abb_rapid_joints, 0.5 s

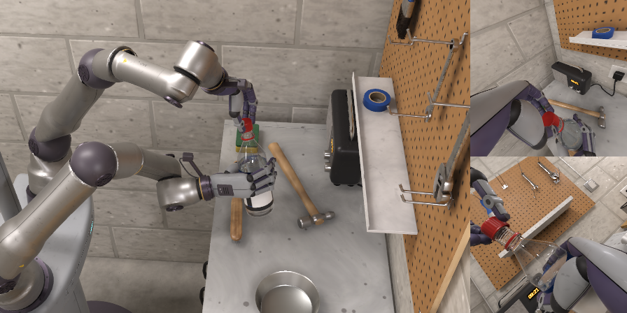R joints -39 51 104 25 -71 46, 625 113 162, 66 75 -2, 72 -63 29, 33, tips 13 17 135, 24 71 137, 6 63 137, -14 72 133. L joints -38 37 54 -48 96 108, 569 112 291, 20 -21 -96, -33 -93 14, 24, tips 17 -34 136, 25 -74 138, 6 -75 137, -14 -71 134. Camera 643 -985 1313, -6 69 -72, 100 9 0
T_ROB_R: MoveAbsJ [-38.8,51.1,104.1,25.1,-71.4,45.7], vmax, fine, tool0;
T_ROB_R: g_MoveTo 33.0;
T_ROB_R: Set_thumb [13.1,17.4,135.1];
T_ROB_R: Set_index [24.2,70.6,137.4];
T_ROB_R: Set_middle [5.5,63.2,137.1];
T_ROB_R: Set_ring [-13.7,71.8,132.7];
T_ROB_L: MoveAbsJ [-37.9,37.4,54.0,-48.2,95.8,108.1], vmax, fine, tool0;
T_ROB_L: g_MoveTo 24.5;
T_ROB_L: Set_thumb [16.8,-33.7,135.7];
T_ROB_L: Set_index [24.5,-74.2,137.5];
T_ROB_L: Set_middle [5.5,-75.1,137.1];
T_ROB_L: Set_ring [-13.6,-71.1,134.1];

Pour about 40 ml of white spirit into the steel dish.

T_ROB_R: MoveAbsJ [-38.9,50.6,104.1,25.5,-70.7,45.1], vmax, fine, tool0;
T_ROB_R: g_MoveTo 18.5;
T_ROB_R: Set_thumb [19.6,39.9,132.3];
T_ROB_R: Set_index [23.3,55.3,132.9];
T_ROB_R: Set_middle [5.5,58.5,135.3];
T_ROB_R: Set_ring [-13.7,71.6,132.7];
T_ROB_L: MoveAbsJ [-37.8,37.6,53.8,-48.1,95.8,108.0], vmax, fine, tool0;
T_ROB_L: g_MoveTo 9.5;
T_ROB_L: Set_thumb [24.5,-81.6,108.7];
T_ROB_L: Set_index [21.5,-41.3,123.5];
T_ROB_L: Set_middle [5.5,-56.3,129.1];
T_ROB_L: Set_ring [-13.8,-71.1,134.1];
